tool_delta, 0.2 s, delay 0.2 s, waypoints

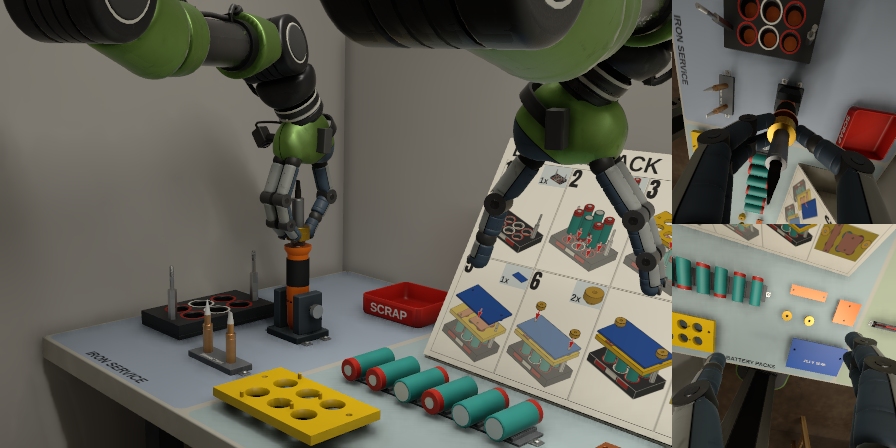R 193 176 725, 2 100 4, 87 0 -50, 126, tips 0 -75 146, 12 74 147, -12 74 147. L -46 233 1132, -6 100 -6, 67 8 74, 19, tips 0 18 144, 12 -17 146, -12 -18 146. Base. Camera 1178, 0 20 98, 100 -1 0

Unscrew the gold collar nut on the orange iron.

R500500500500500500500 L500500500500503539507t500504500i500495500m500496500 B500500500
